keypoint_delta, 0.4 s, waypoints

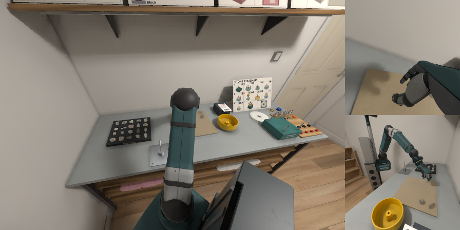R 73 611 757, -16 99 5, 34 1 94, 20, tips 15 22 124, 15 71 125, 6 44 74. Base. Head -51 39. Camera 1443, 0 63 78, 100 0 0

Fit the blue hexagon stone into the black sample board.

R637501534510502495522502500t500500500i500500500m500500500 B500500500 E500500
